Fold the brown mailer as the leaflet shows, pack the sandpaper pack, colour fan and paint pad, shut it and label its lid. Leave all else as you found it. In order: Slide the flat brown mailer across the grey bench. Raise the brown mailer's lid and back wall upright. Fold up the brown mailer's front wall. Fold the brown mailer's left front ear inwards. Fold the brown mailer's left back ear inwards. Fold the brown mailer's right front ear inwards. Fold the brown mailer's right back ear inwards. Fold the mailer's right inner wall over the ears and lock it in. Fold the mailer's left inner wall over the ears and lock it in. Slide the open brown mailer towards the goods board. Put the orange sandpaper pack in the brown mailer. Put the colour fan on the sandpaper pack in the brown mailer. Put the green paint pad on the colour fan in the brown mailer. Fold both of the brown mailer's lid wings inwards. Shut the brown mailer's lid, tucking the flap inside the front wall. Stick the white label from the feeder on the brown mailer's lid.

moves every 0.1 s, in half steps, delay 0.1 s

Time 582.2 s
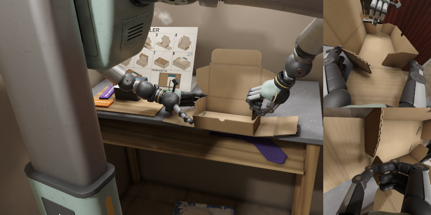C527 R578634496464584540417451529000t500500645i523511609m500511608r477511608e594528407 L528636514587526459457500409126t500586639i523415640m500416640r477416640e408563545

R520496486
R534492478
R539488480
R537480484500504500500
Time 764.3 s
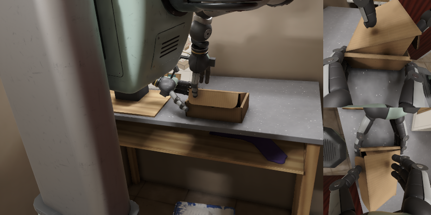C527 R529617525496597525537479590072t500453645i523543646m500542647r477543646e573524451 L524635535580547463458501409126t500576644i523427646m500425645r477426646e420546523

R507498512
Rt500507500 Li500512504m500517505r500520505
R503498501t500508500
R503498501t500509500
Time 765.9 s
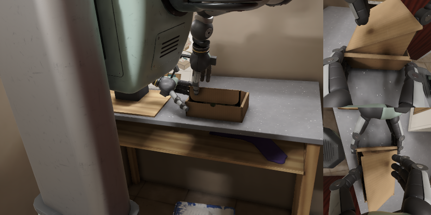C527 R530617528496597525537478590068t500456645i523543646m500542647r477543646e572523451 L524635535580547463458500409126t500576645i523426645m500425645r477426646e420546523

R502504499499502498500
R502512499496502498500
R500516500495500499500
R502516499493500500500t500506500
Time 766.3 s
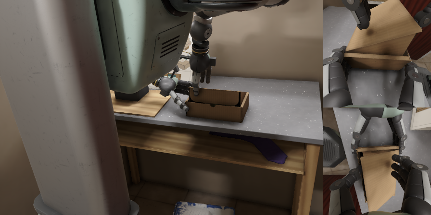C527 R530619527497597523537480591068t500457645i523543646m500542647r477543646e571524452 L524635535580547464458501409126t500576645i523426645m500424645r477426646e420546523

R502514499493500500500t500505501
R502514499496500500500
R501512497496502500500
R501512497496502500500t500504500
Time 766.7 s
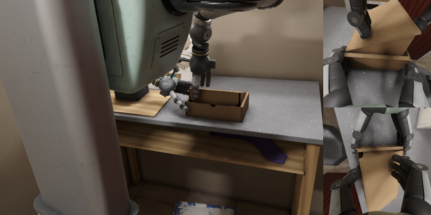C527 R530622527496598517537485592068t500457646i523543646m500542647r477543646e567525454 L524635535580547464458501409126t500576645i523426645m500425645r477426646e420546523

R501510497496500500500 Lt500473507i500512504r500522506
R501510497495500499500t500503499
R501508497t500502499
hold
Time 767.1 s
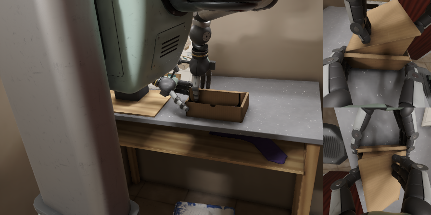C527 R530624527497599513538489592068t500457645i523543646m500543647r477544646e563526456 L524635535580547464458501409126t500575645i523426645m500424645r477426646e420546523

Rt500502500r500499501
Rt500502500
hold
R499504494498500504500t500502500r500498501
R498506492
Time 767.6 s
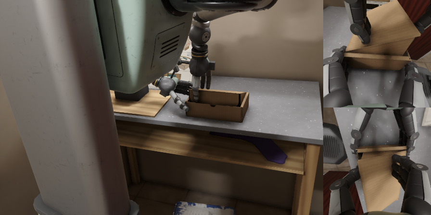C527 R530624527497599514538488592069t500456645i523543646m500543647r477544646e563526456 L524635535580547464459501409126t500575645i523426645m500424645r477426646e420546523

R497506488496500505500m500500499
R496508486
R495508484495500503500r500494500
R494508482494500501500m500498500r500492500
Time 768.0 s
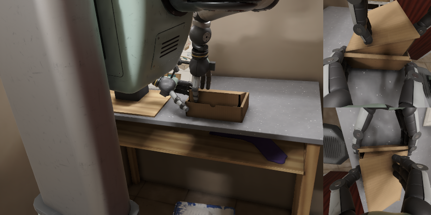C527 R530624526496599513538489592072t500455645i523543646m500545646r477548647e564527455 L524635535580547464459501409126t500575645i523426645m500424645r477426646e420546523

R492508479494500501500r500490500
R491506477494500501500m500497500r500489500
R492506479496500500500t500499499m500499500r500489500
R493510481499500498500t500498500r500488500e497502502
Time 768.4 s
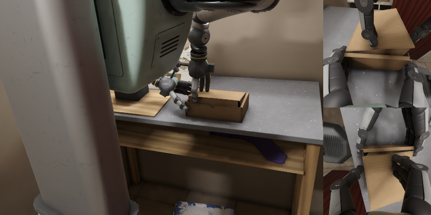C527 R528625523496599511538492592068t500457645i523543646m500543646r477548647e564527455 L524635535580547463458501409126t500575645i523426645m500425645r477426646e419546523

R494510485r500489500 Lt500474507i500511504m500518506r500523506
Rr500489500
hold
Rr500489500
hold
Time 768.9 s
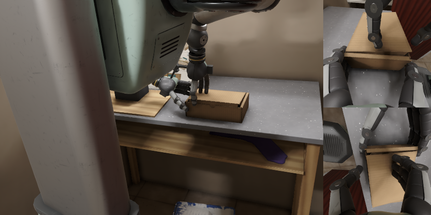C527 R527626522498599511538490592069t500456645i523543646m500543646r477544647e564527455 L524635535580547463458501409126t500576645i523426645m500425645r477426646e419546523

R500506493
R500510493
R500514493
R500516493
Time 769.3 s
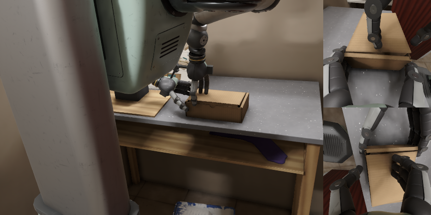C527 R528626522498599511537491592069t500456645i523543646m500543646r477542647e564527455 L524635535580547463458501409126t500576645i523426646m500425645r477426646e419546523

R500516493
R500516493
Rr500493500
R499512491
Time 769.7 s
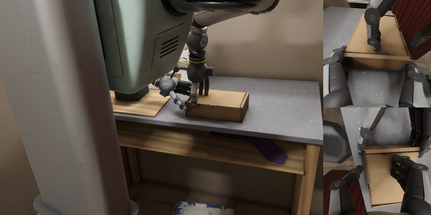C527 R528628522498599511538490592069t500456645i523543646m500543646r477541646e563528455 L524635535580547463458501409126t500576645i523426646m500425645r477426646e419546523

Rr500495501
hold
Rt500501500i500499500m500499500r500496501 Lt500478507i500509503m500516505r500520505
Rt500502500r500498501 Lt500491503i500504501m500506502r500508502
Rt500506499i500497500m500497500r500497500 Lt500501500i500499500m500499500r500499500
Rt500509499i500495500m500495500r500495500
Rt500501500i500499500m500499500r500500501 Lm500500499
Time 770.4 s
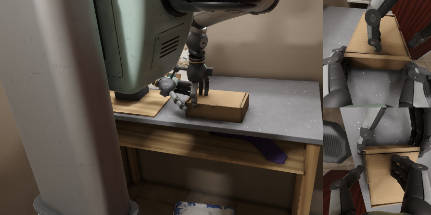C527 R528628522499599512538490592065t500458645i523541646m500541646r477541646e563528455 L524635535580547463458501409126t500578644i523424645m500423645r477425645e420546523

R499510491t500498500 Lt500499500i500500501m500500499r500500501
Lt500501499i500499500m500499499r500499499
Rt500497500r500499502 Lt500505496i500495497m500494496r500494496
Lt500510493i500492494m500489493r500490493
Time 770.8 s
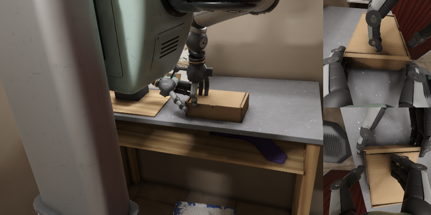C527 R527628522499599512538490592064t500459645i523540646m500540646r477542646e563528455 L524635535580547463458501409126t500578643i523421644m500421643r477423645e420546523

Lt500509495i500490494
Lt500506497i500493496m500494497r500495497
Rr500498502 Li500498499m500499500
Li500502501m500502502
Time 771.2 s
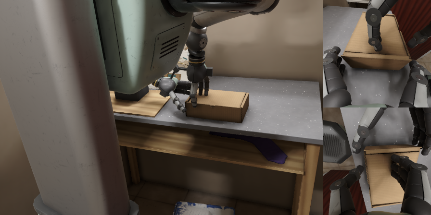C527 R527628522499599512538490592065t500458645i523541646m500540646r477542646e563528455 L524635535580547463458500409126t500588638i523412639m500411638r477414639e420546523

Lm500503502
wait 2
L500498500
L490492503
Rr500498501 L477484509
R500502493r500498501 L469476511500498500500
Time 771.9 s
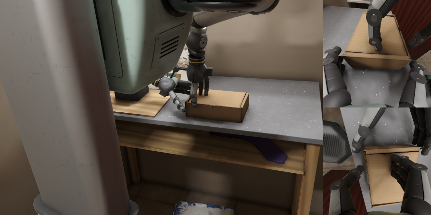C527 R527628522499599512538489592065t500458645i523541646m500540646r477542646e563528455 L523635535580547463458500409126t500588638i523414640m500414639r477414640e419546523

R502490492r500498501 L468468512500496500500
R513474490r500497501 L471452506500490500500
R526458489r500499500 L476436496500484500500e436460499
R549454489499500503500r500501499 L478428487500480500500
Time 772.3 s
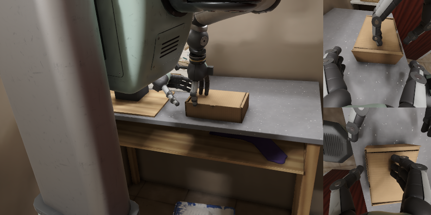C527 R529626521498599510538491592065t500458645i523541646m500540646r477540647e565527455 L517628538582547466462500408126t500588638i523414640m500414639r477414640e410540524

R571462490 L481426488500480500500
R587472494498500504500e538474482 L485440490500482500500
R596480496 L490452494499486498500
R599480499498500504500 L495472496499492498500
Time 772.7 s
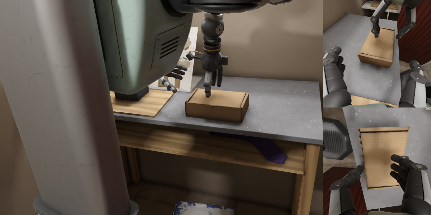C527 R543618520496599510538493592065t500458645i523541646m500540646r477541647e575521450 L512613537585548479476500403126t500588638i523414640m500414639r477414640e395532521

R597482498
R597480498499502503500
R588480496499502503500
R575484497499500503500
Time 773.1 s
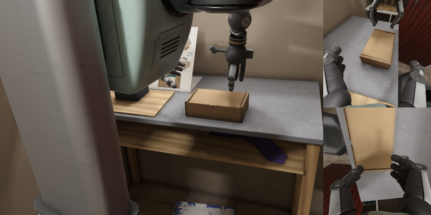C527 R564614520493599508538495592065t500458645i523541646m500540646r477541646e582518446 L512609537586547482479500402126t500588638i523414640m500414639r477414640e392530520

R554488496
R533492497
hold
hold
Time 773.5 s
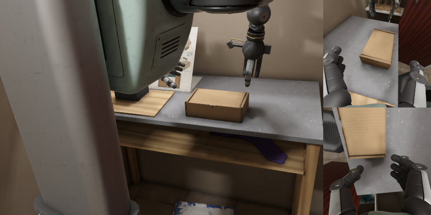C527 R576611520492599508538496592065t500458645i523541646m500540646r477541646e584516444 L512610537586547482479500402126t500588638i523414640m500414639r477414640e392530520

hold
Lt500498501i500498499m500502501r500498499
Lt500495503i500494497m500505503r500494497
Lt500491505i500491495m500509505r500488493
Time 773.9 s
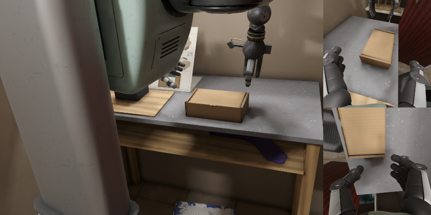C527 R576611520492599508538496592065t500458645i523541646m500540646r477541646e584516444 L511610537586547482479500402126t500587638i523413639m500415640r477414639e392531520

Lt500490506i500487492m500510506r500486491
Lt500492505i500491494m500508505
Lr500493495
Lt500497502i500496497r500497498
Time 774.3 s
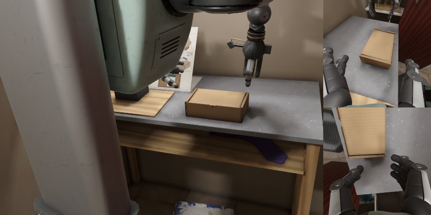C527 R576611520492599508538496592065t500458645i523541646m500540646r477541646e584516444 L512610537586547482479500402126t500578644i523401632m500424646r477400631e392531520

hold
hold
Le501510497
Le497522490
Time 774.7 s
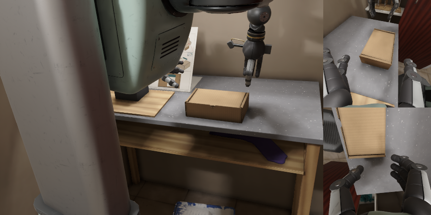C527 R576611520492599508538496592065t500458645i523541646m500540646r477541646e584516444 L512610537586547482479500402126t500576645i523398629m500426647r477397629e392531520

Le495530487
Le494532485
L501498495e495534484
Le498534485
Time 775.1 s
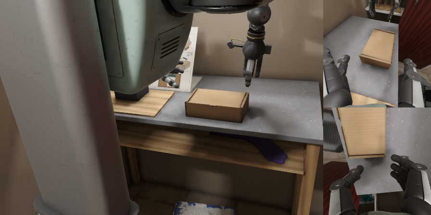C527 R576611520492599508538496592065t500458645i523541646m500540646r477541646e584516444 L511610537586547482479500402126t500576645i523398629m500426647r477397629e390536517

Le500536484
Le501536483
Le503538482
L502500496e508540481
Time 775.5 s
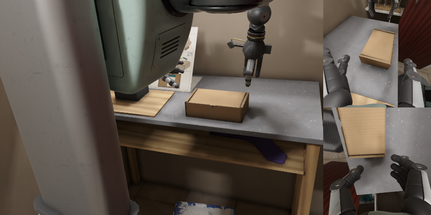C527 R576611520492599508538496592065t500458645i523541646m500540646r477541646e584516444 L511609537586547482479500402126t500576645i523398629m500426647r477397629e388543513

Le509542480
Le511542479
L501498495e513544478
Le516546476
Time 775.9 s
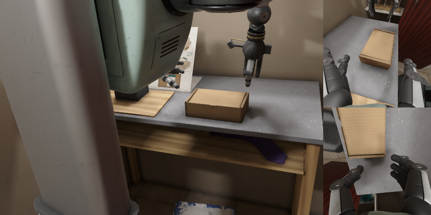C527 R576611520492599508538496592065t500458645i523541646m500540646r477541646e584516444 L511610537586547482479501402126t500576645i523398629m500426647r477397629e389551508

L502498496498500501500e521548476
L502498496e525548476
L502498496e529548474
L501498495e531548474
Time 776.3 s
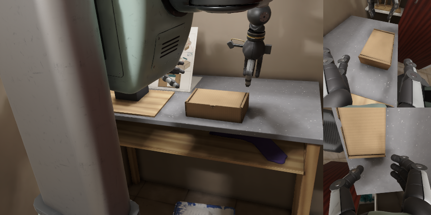C527 R576611520492599508538496592065t500458645i523541646m500540646r477541646e584516444 L511610537586547482480500402126t500576645i523398629m500426647r477397629e392561502

Le536546474
L502496496e541544475
L502496496500502500500e545540478
Le534528487
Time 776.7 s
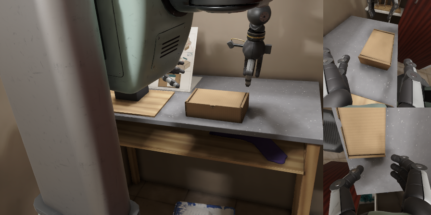C527 R576611520492599508538496592065t500458645i523541646m500540646r477541646e584516444 L511609537586547482480500402126t500576645i523398629m500426647r477397629e398571496

L502498496
hold
hold
Rt500502500i500498500m500498500r500498500 L474496495513498502500t500498500m500502500
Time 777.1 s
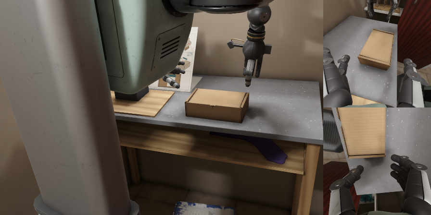C527 R576611520492599508538496592065t500458645i523541646m500540646r477541646e584516444 L511610537586547482479500402126t500576645i523398629m500426647r477397629e402575493

Rt500505500i500495500m500495500r500495500 L449494493526494505500t500494500m500505500
L434492491534494506500t500491500m500508500
R499496494500500500500t500505500i500495500m500495500r500495500 L431490490536494506500t500490500m500510500
R500498496t500505500i500495500m500495500r500495500 L431492490536494506500t500490499m500511499
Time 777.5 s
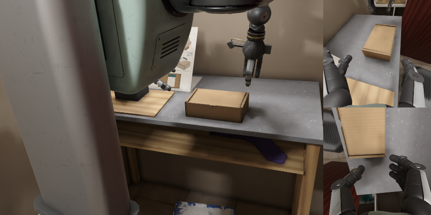C527 R576611520492599508538496592058t500461645i523537646m500537646r477537647e584516444 L500609536585553494482518403118t500569646i523398629m500433647r477397629e391574487

Rt500505500i500495500m500495500r500495500 L434494491535494507500t500492499m500511499
Rt500505500i500495500m500495500r500495500 L431498494535492507500t500493499m500511499
Rt500505500i500495500m500496500r500495500 L431500497536492506500t500494500m500510500e451488429
Rt500505500i500495500m500496500r500495500 L432500499536494506500t500494500m500511501e461490428
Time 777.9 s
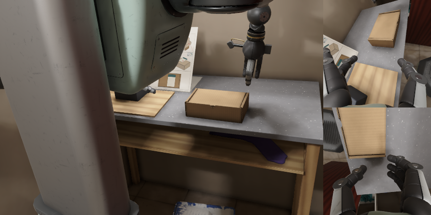C527 R576611520492599508538496592048t500466645i523531647m500531646r477532647e583516444 L485608535582556514486543411095t500560645i523398629m500446646r477397629e376569474

Rt500505500i500495500m500496500r500495500 L434504502536494506500t500493500m500511501
Rt500505500i500495500m500496500r500495500 L434508507536492506500t500492500m500512500
Rt500505500i500495500m500496500r500495500 L433510510535492507500t500491500m500512500
Rt500505500i500495500m500496500r500495500 L433514512535494507500t500491500m500512500
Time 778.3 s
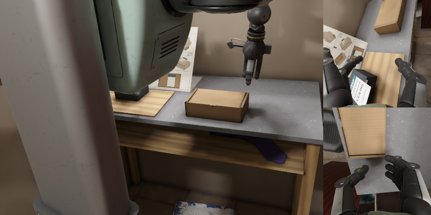C527 R576611520492599508538496592038t500471645i523526646m500527646r477526647e583516445 L470609537578554533487565425075t500553645i523398629m500459647r477397629e368567457

Rt500505500i500495500m500496500r500495500 L433516517535494507500t500491500m500511500
Rt500505500i500495500m500496500r500495500 L432518522536492506500t500491500m500511500
R501498497t500505500i500495500m500496500r500495500 L432520522536492506500t500491500m500505500
Rt500505500i500495500m500496500r500495500 L432520522536492506500t500491500m500504500
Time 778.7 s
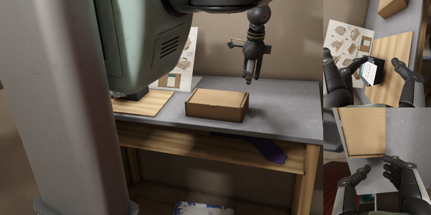C527 R576611520492599508538496592028t500476645i523520646m500522646r477520647e583516445 L455613542573546550487582444053t500543645i523398629m500472647r477397629e365566443

Rt500504500i500495500m500496500r500495500 L434520523535494507500t500490500m500502500
Rt500504500i500495500m500496500r500495500 L442518520530494508500t500489500
Rt500504500i500495500m500496500r500495500 L455514515524494504500t500499499m500504499
Rt500504500i500495500m500496500r500495500 L474508506515496502500t500496499i500502501m500509498r500502502
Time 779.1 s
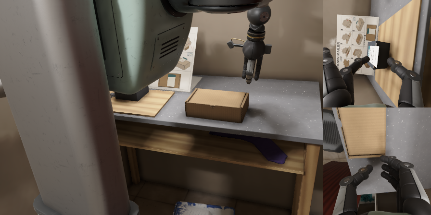C527 R576611520492599508538496592019t500481645i523515647m500518646r477515647e583516445 L441617548568536563484592464040t500533645i523398629m500475647r477397629e367566435

Rt500504500i500495500m500496500r500495500 Lt500497500i500500499m500499500r500500499
Rt500504500i500495500m500496500r500495500 Lt500495500i500499499m500497500
Rt500504500i500495500m500496500r500495500 Lt500495500
Rt500504500i500495500m500496500r500495500 Lt500498500i500499500m500502500r500498498
